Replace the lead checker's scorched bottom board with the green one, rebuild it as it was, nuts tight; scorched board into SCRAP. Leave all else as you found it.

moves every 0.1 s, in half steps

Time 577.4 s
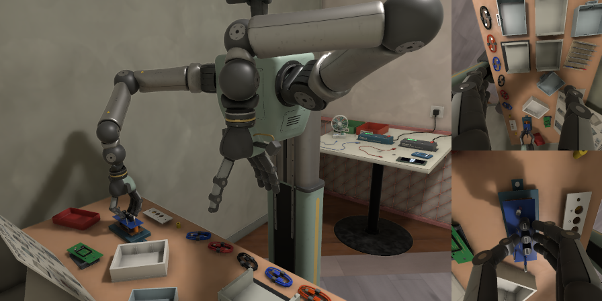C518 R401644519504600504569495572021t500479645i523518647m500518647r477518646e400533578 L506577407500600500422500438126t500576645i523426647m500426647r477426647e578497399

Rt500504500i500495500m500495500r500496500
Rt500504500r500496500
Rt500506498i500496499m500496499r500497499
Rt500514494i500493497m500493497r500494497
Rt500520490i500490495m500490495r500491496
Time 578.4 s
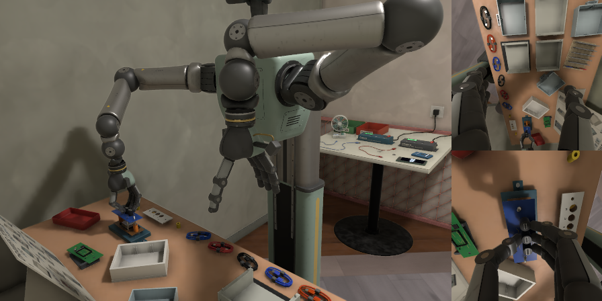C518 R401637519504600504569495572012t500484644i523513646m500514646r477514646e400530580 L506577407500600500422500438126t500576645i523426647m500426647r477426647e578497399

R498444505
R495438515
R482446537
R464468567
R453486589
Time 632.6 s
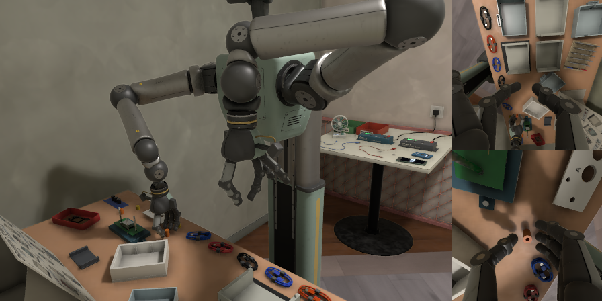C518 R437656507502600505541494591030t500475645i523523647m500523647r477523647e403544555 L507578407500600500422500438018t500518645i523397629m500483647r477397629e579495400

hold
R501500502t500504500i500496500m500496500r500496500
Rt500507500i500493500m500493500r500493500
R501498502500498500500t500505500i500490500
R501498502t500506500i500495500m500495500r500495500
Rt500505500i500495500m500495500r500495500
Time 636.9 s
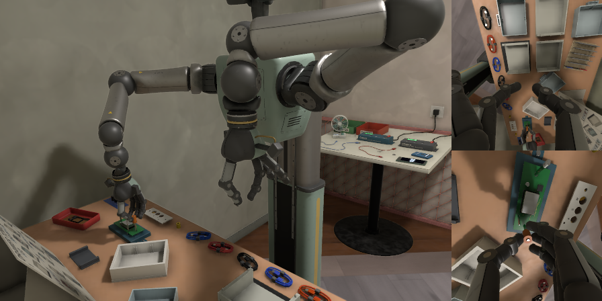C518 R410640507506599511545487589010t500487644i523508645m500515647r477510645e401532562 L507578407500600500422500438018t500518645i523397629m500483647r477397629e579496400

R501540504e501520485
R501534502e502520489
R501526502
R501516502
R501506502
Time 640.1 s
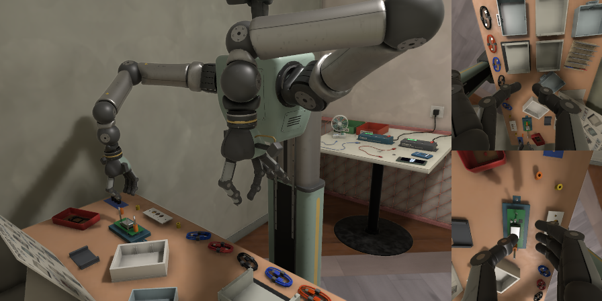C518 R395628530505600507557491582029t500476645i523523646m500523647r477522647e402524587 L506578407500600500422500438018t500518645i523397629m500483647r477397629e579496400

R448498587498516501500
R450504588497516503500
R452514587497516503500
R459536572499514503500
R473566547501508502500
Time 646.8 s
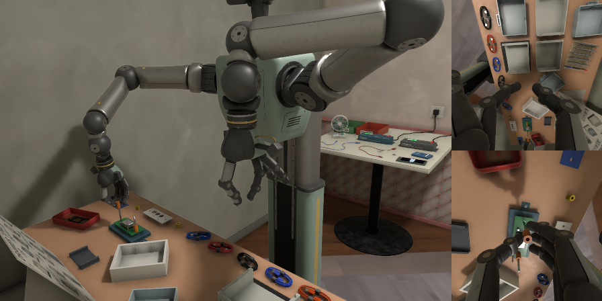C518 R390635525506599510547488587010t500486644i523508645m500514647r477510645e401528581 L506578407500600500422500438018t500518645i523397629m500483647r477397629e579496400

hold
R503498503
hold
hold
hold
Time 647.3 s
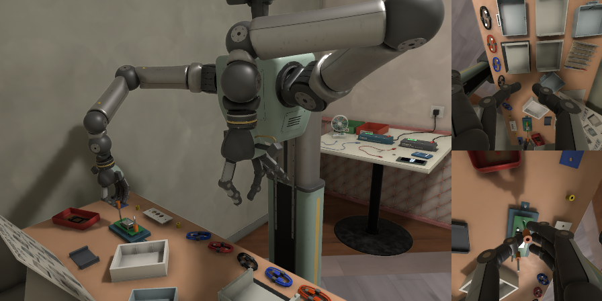C518 R390635525506599510547488587010t500486644i523508645m500514647r477510645e401528581 L506578407500600500422500438018t500518645i523397629m500483647r477397629e579496400

R501514502
R501532502
R501540504
R501538502
R501538502
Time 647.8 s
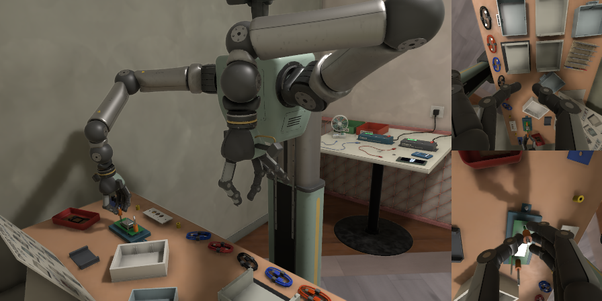C518 R390643525507599510547488587010t500486644i523508645m500514647r477510645e401532579 L506578407500600500422500438018t500518645i523397629m500483647r477397629e579496400

R501536502
R501526502
R501516504
hold
R501500502
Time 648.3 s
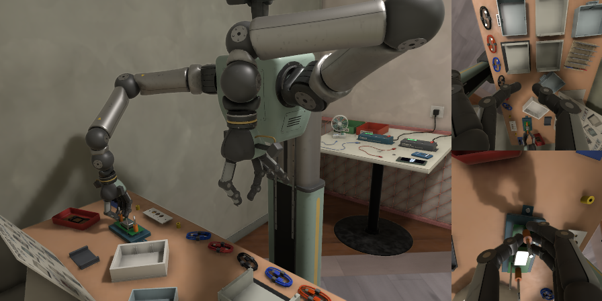C518 R390649525506599510547488587010t500486644i523508645m500514647r477510645e401536577 L506578407500600500422500438018t500518645i523397629m500483647r477397629e579496400

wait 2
Rt500502499m500496499
Rt500501500m500499500
Rt500499500i500501500m500501500r500501500
hold
Rt500499500i500502500m500501500r500502500
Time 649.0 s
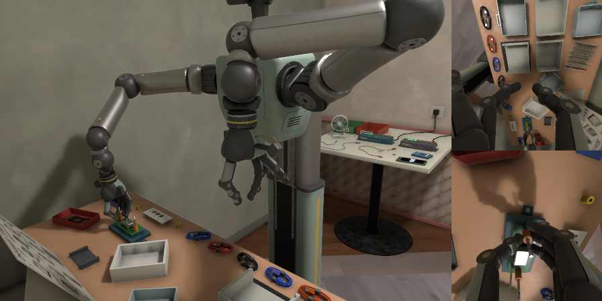C518 R390649525506599510547488587012t500485644i523509645m500515647r477510645e401536577 L506578407500600500422500438018t500518645i523397629m500483647r477397629e579496400

Rt500498500i500502500m500501500r500502500
Rt500494499i500506500m500505499r500506500
Rt500491500i500511501m500508500r500510501
Ri500512501m500507500r500510501
Rt500494501
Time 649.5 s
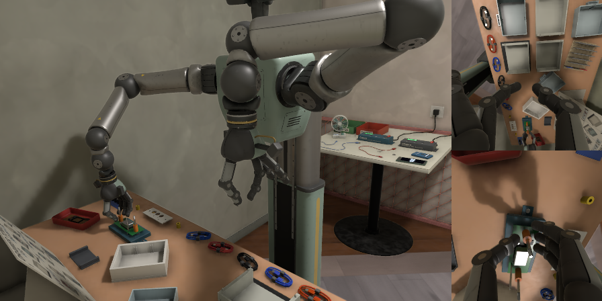C518 R390649526506599510547488587026t500478644i523519646m500522647r477519646e401536577 L506578407500600500422500438018t500518645i523397629m500483647r477397629e579496400

Rr500504501
hold
R503488501
R503470501r500501500
R501456502
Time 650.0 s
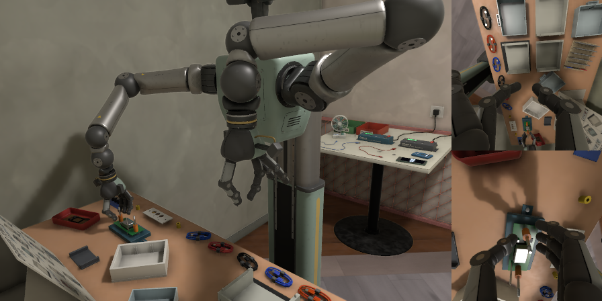C518 R390646526506599510547488587031t500475645i523523646m500524647r477523646e401534578 L506578407500600500422500438018t500518645i523397629m500483647r477397629e579496400

R503450501
R501448502e500468506
R501446502
R493446520500504500500
R481452550498508501500
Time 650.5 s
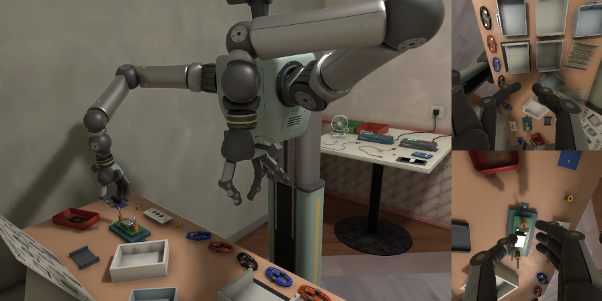C518 R389632527506599510548489587031t500475645i523523646m500524647r477523646e402527583 L506579407500600500422500438018t500518645i523397629m500483647r477397629e579496400

R470466578498510501500
R462484596498512501500
R458496602499512503500
R458498604499512503500
R458498604499514503500
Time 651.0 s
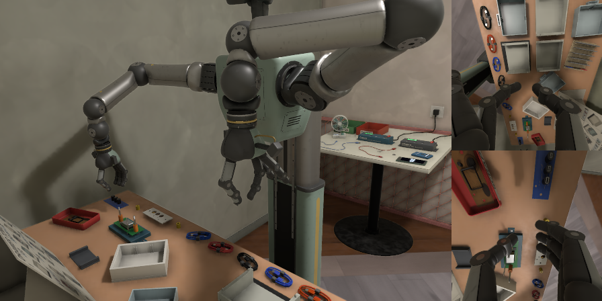C518 R379628552506600507557491581031t500475645i523523646m500524647r477523646e408527605 L506578407500600500422500438018t500518645i523397629m500483647r477397629e579496400

R458498602499514503500
R461502599499512503500
R461510599499512503500e525506542
R468534583499510503500e514508525
R477566558499508503500e501522502
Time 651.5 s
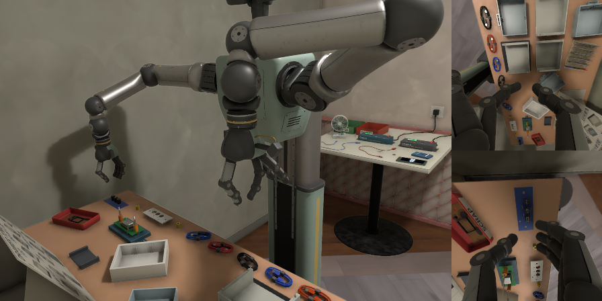C518 R368630576505600504566494575031t500475645i523523646m500524647r477523646e415530618 L506578407500600500422500438018t500518645i523397629m500483647r477397629e579496400

R491582531e492528486
R497572510e488524479
R502550499e492524484
R504520499e498514494
Re499502498
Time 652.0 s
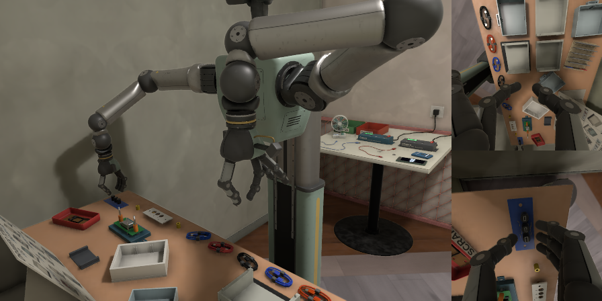C518 R366648581505600504568494573031t500475645i523523646m500524647r477524646e413536616 L506578407500600500422500438018t500518645i523397629m500483647r477397629e579496400

hold
hold
R503512501501500502500
R503526501
R503534501
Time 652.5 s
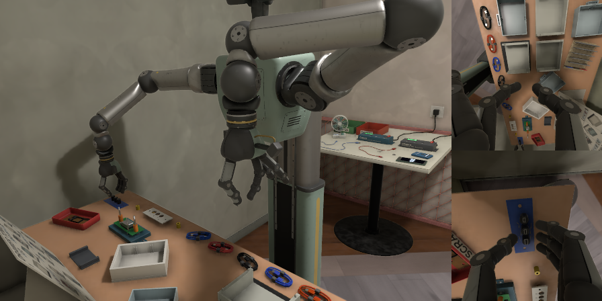C518 R366650582504600504568494573031t500475645i523523646m500524647r477524646e413536615 L506578407500600500422500438018t500518645i523397629m500483647r477397629e579496400

R502534499
R504526500
R502516499
R502506499
hold
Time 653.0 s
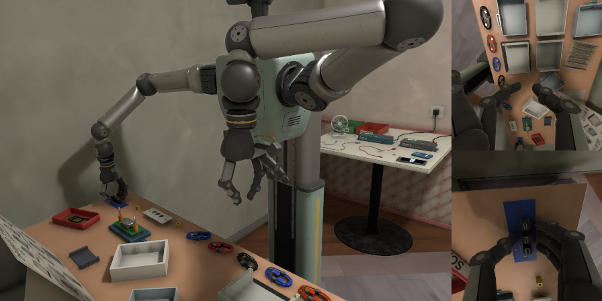C518 R366657581504600504568494573031t500475645i523523646m500524647r477524646e412539612 L506578407500600500422500438018t500518645i523397629m500483647r477397629e579496400

hold
hold
Rt500502500i500499500m500498500r500499500
Rt500505500i500496500m500494500r500495500
Rt500509500i500492500m500491500r500492500
Rt500505500i500491500m500494500r500490500
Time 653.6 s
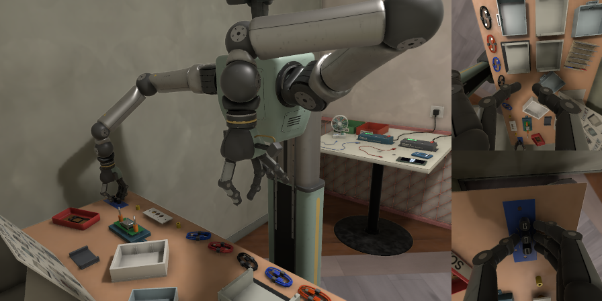C518 R366657581504600504568494573020t500480645i523518646m500518647r477518646e412539612 L506578407500600500422500438018t500518645i523397629m500483647r477397629e579496400

Rt500505500i500496500m500494500r500495500
Rt500504500i500496500r500496500
Rt500506498i500499500m500496499r500499499
Rt500514494i500495498m500493497r500494498
R503496501t500520490i500491496m500489495r500491496
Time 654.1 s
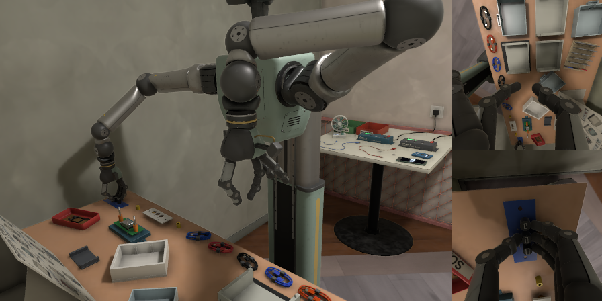C518 R366657581504600504568494573013t500484644i523515646m500514647r477514646e412539612 L506578407500600500422500438018t500518645i523397629m500483647r477397629e579496400

R502480499r500491496
R502458499t500519491i500490496m500488495r500489496
R502434499
R502418499
R503404497
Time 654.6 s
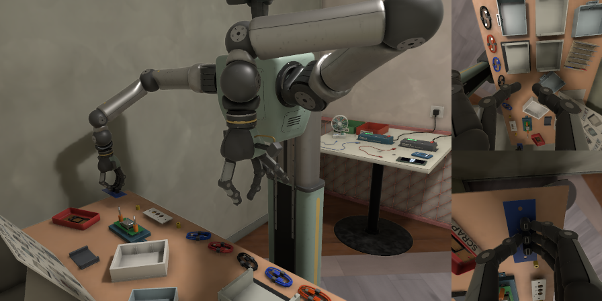C518 R366642581503600504568495573012t500485644i523514646m500514646r477514646e415535618 L506578407500600500422500438018t500518645i523397629m500483647r477397629e579496400

R506398489
R521412464
R536436437e493480488
R547466416e481482469
R553488405
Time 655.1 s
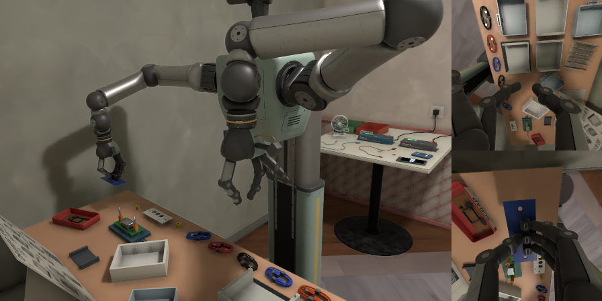C518 R373624569503600504568495573012t500485644i523514646m500514646r477514646e415530619 L506578407500600500422500438018t500518645i523397629m500483647r477397629e579496400

R553498405
R554498406
R555500404
R553500405e468482429
R553498405e470474422
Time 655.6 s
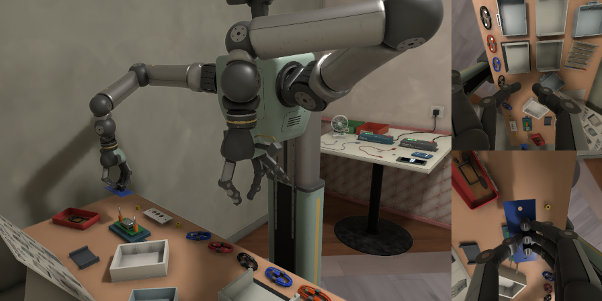C518 R388625540503600505568494573012t500485644i523514646m500514646r477514646e407527604 L506578407500600500422500438018t500518645i523397629m500483647r477397629e579496400

R553498405500502500500e472482416
R554504406e475494413
R551514414
R533532442
R517546472
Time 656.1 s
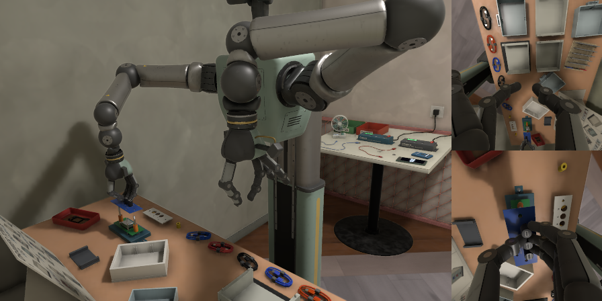C518 R400628520503600505569494572001t500491642i523511645m500509645r477510645e401527583 L507579407500600500422500438018t500518645i523397629m500483647r477397629e579496400

R507530495t500511496i500494499m500495499r500494498
R501508502t500506498i500497499m500497500r500496499
Rt500505498i500497499r500497499
Rt500504499i500497499m500498499
R501500502499500498500t500502499i500498499m500499499r500498499
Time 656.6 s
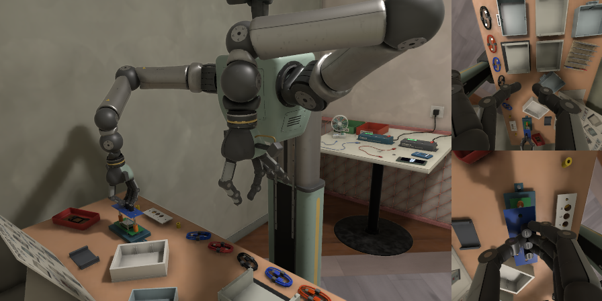C518 R400632519504600505569494573002t500490643i523511645m500510645r477511645e401529581 L507578407500600500422500438018t500518645i523397629m500483647r477397629e579496400

R492504507503502492500t500501500i500499500r500499500
R485508512508504486500t500501500m500501500
R488508509506504489500t500501500i500500501
R495508504t500501500r500499500
R501508504i500499500m500499501
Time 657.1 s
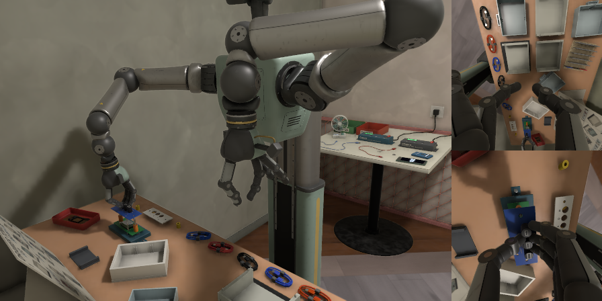C518 R398635520511599509570486570004t500489643i523512646m500511645r477511646e401530579 L506578407500600500422500438018t500518645i523397629m500483647r477397629e579496400

R503508503
Rt500500501
hold
Rm500501500r500499500
Rt500499500i500501500m500500499r500501500
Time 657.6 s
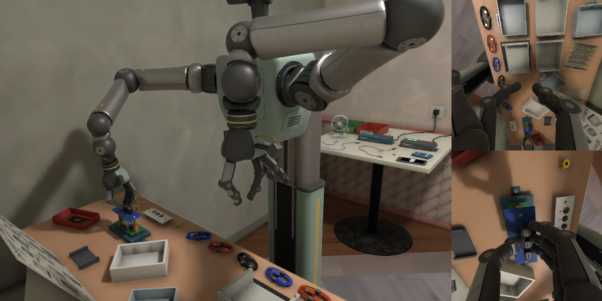C518 R398636520511599509570486571005t500488645i523512646m500510647r477511646e401531578 L506578407500600500422500438018t500518645i523397629m500483647r477397629e579496400

R501500502
R503512501
R503524501m500500501
R501530502
R501528502
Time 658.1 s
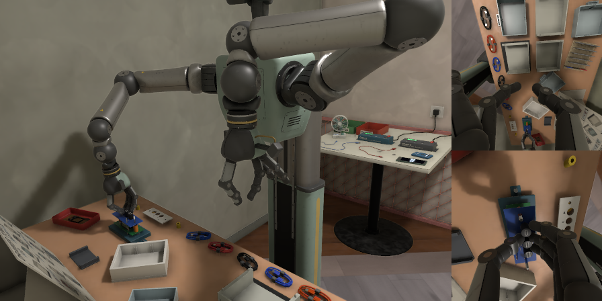C518 R398641520511599509569486571006t500487644i523513646m500511647r477512646e401533577 L506578407500600500422500438018t500518645i523397629m500483647r477397629e579496400

R501520502m500501500
R503512501
hold
R501500502m500501500
Rt500499500
hold
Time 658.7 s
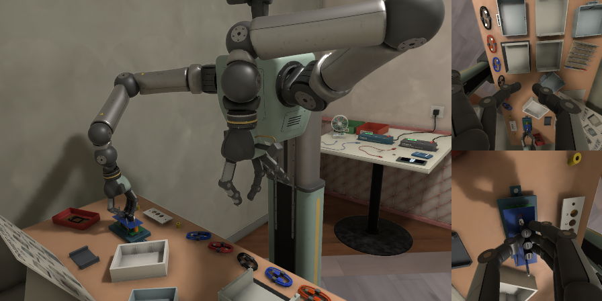C518 R398644520511599509570486571007t500487644i523513646m500512647r477512646e401535577 L506578407500600500422500438018t500518645i523397629m500483647r477397629e579496400

hold
Rt500497500i500502500m500503500r500502500
Rt500493500i500506500m500507500r500507500
Rt500491500i500509500m500509500r500509500
Rt500492500m500508500
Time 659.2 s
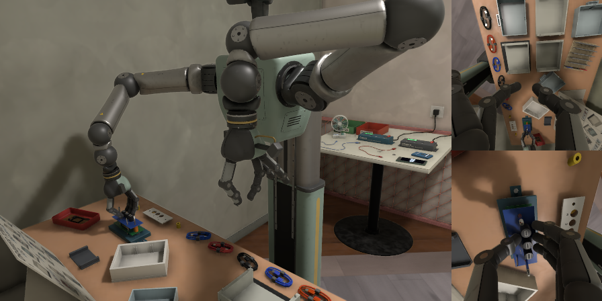C518 R398644520511599509570486571018t500481645i523518646m500517647r477518646e401535577 L506578407500600500422500438018t500518645i523397629m500483647r477397629e579496400

hold
hold
Rr500501500
R503496501
R503480501
R503460501
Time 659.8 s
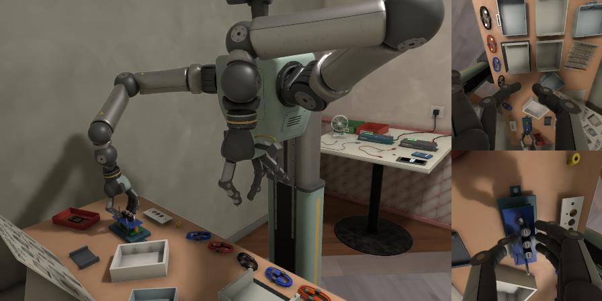C518 R398642520511599509569486571028t500476645i523522646m500522647r477522646e401534577 L506578407500600500422500438018t500518645i523397629m500483647r477397629e579496400

R503448501e500470506
R507446502
R537446501498500501500
R570454503499498503500
R594472505498498505500
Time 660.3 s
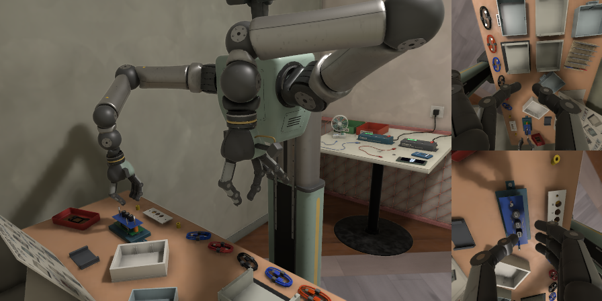C518 R405629521510599508569488571028t500476645i523522646m500522647r477522646e401527582 L506578407500600500422500438018t500518645i523397629m500483647r477397629e579496400

R608490503
R613498504497500503500e499504485
R612500502497500503500e496500472
R608508503497500503500
R602524504497498503500
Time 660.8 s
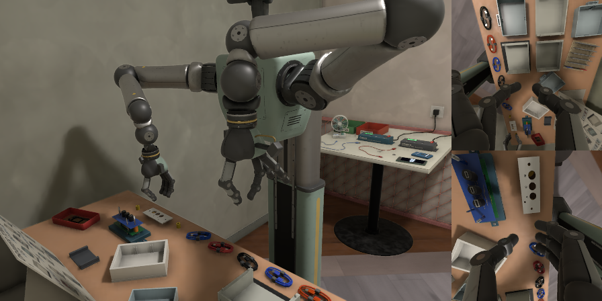C518 R435628521505600505570493572028t500476645i523522646m500522647r477522646e401528577 L506578407500600500422500438018t500518645i523397629m500483647r477397629e579495400

R577556505
R542582503498500501500
R519584504
R504566505
R500536504
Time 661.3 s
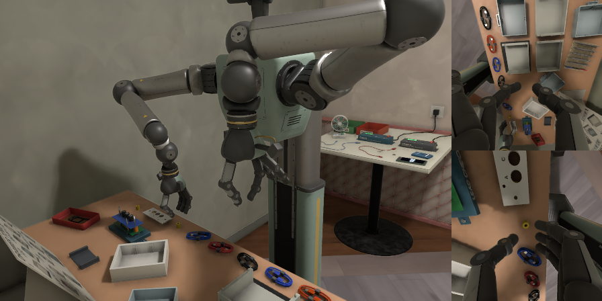C518 R446645521504600504569494572028t500476645i523522646m500522647r477522646e401542569 L506579407500600500422500438018t500518645i523397629m500483647r477397629e579495400

R501512502
hold
hold
R499512503e500500494
R498526505e502508493
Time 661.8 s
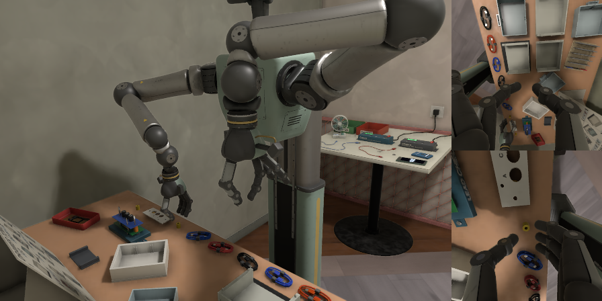C518 R446649521504600504569494572028t500476645i523522646m500522647r477522646e401543568 L507578407500600500422500438018t500518645i523397629m500483647r477397629e579496400

R498532505501500502500e502520495
R499534503
R501528504
R501518502
R503508501
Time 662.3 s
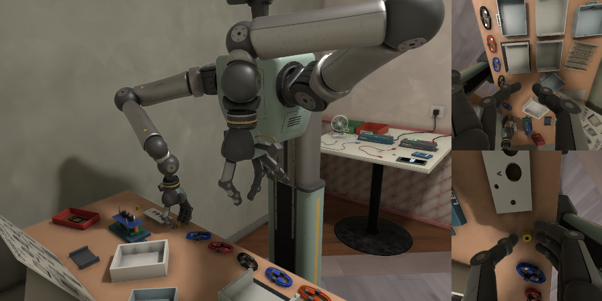C518 R445657522503600504569494572028t500476645i523522646m500522647r477522646e402548567 L506578407500600500422500438018t500518645i523397629m500483647r477397629e579496400

R501502502
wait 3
Rt500501500i500499500m500498500r500499500
Rt500504500i500496500m500495500r500496500
Rt500508500i500492500m500491500r500492500
Rt500509500i500491500m500495500r500494500
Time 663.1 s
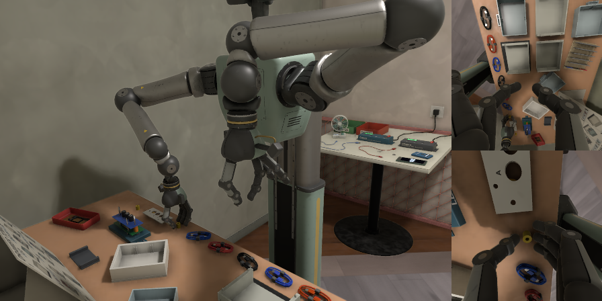C518 R445658522503600504569495572021t500479645i523519646m500518647r477519646e402549567 L507578407500600500422500438018t500518645i523397629m500483647r477397629e579496400

Rt500504500i500496500m500495500r500496500
Rt500504500i500496500m500496500r500496500
Ri500499500m500497500r500499500
Rt500505498i500498499m500497498r500498499
R501496502t500506497i500498499m500496498r500498499
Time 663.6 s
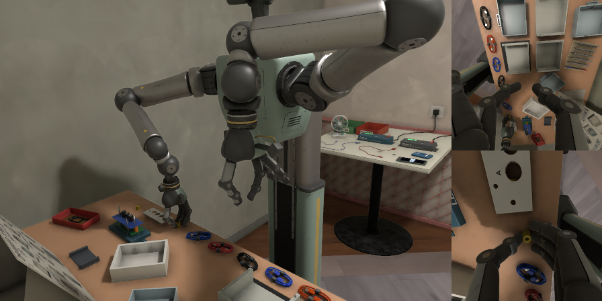C518 R445658522503600504569495572012t500485645i523513646m500514647r477513646e402549567 L507578407500600500422500438018t500518645i523397629m500483647r477397629e579496400

R501482502
R500464500i500498500m500494499r500498500
R502446499t500504499m500493498r500498500
R501432502
R496416500e494440507
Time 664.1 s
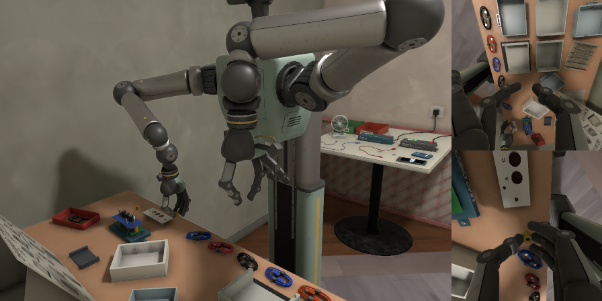C518 R445644522503600504569495572010t500487644i523510646m500515647r477511645e401542569 L506578407500600500422500438018t500518645i523397629m500483647r477397629e579496400

R485412495501502497500
R459426483501508497500t500505499i500499500
R434450474501514497500
R417476468503516497500
R409494464503518497500
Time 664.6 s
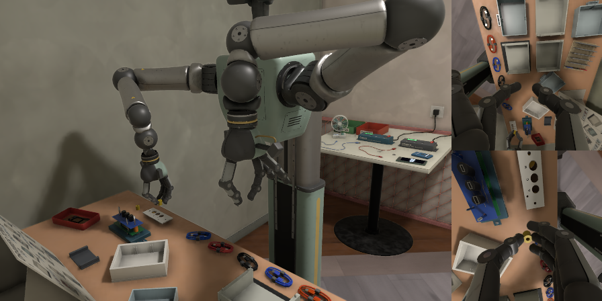C518 R432630516506600505575493566010t500487644i523510646m500515647r477510645e400530574 L507578407500600500422500438018t500518645i523397629m500483647r477397629e579496400

R411500464504518499500
R414500467504516499500i500499500m500492498r500499500
R427500472502514499500e498492479
R448500481500510500500
R472498489
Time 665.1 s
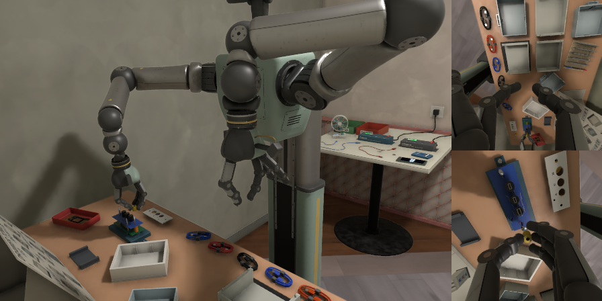C518 R411630508509599506583489554010t500487644i523509646m500515648r477510645e400529570 L506578407500600500422500438018t500518645i523397629m500483647r477397629e579495400

hold
Rt500504499m500493498
Rt500503499i500501500
R501502502t500502499r500501500
R498514501504500499500m500494498
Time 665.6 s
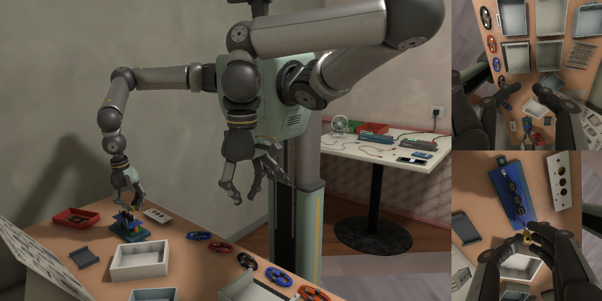C518 R410631507509599506583489554010t500486645i523509646m500514648r477510645e400529570 L507578407500600500422500438018t500518645i523397629m500483647r477397629e579495400

R496526501505500496500t500502500r500501501
R498524501t500503499m500493497
R500514500t500504499r500499500
R501508502
R501508504m500495498r500500499
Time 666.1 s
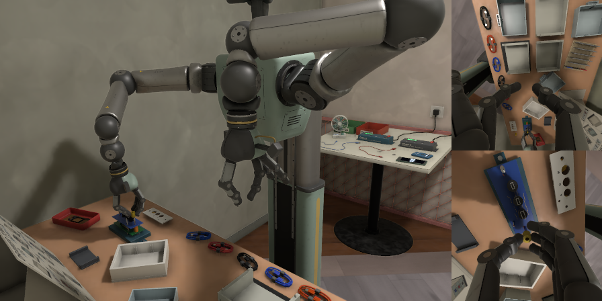C518 R409636507511599508583487554010t500486645i523510646m500514647r477510646e400532567 L506578407500600500422500438018t500518645i523397629m500483647r477397629e579495400

Rt500503499r500501500
hold
Rm500494498
Rt500504499
R501500502
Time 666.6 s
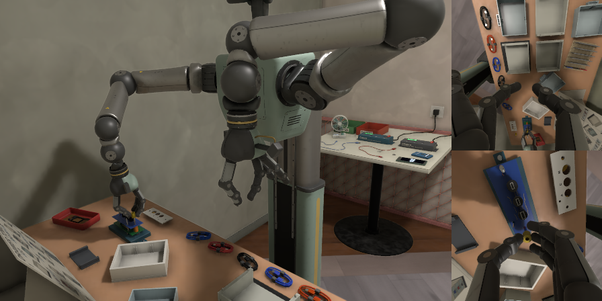C518 R409637507510599508583487554011t500486645i523510646m500514647r477511646e400532567 L506578407500600500422500438018t500518645i523397629m500483647r477397629e579495400

R501512502
R503524501
R503528501t500503499i500501500m500495498
R501526502t500502499
R501520502
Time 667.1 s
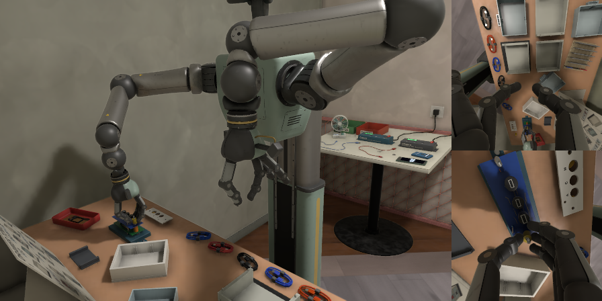C518 R410643507511599508583487554011t500486645i523510646m500514647r477511646e401535565 L506578407500600500422500438018t500518645i523397629m500483647r477397629e579495400

R501512502t500501499
Rt500502499m500494498
Rt500504499i500499500m500493498r500499500
Rt500506498i500498500m500492498r500498500
hold
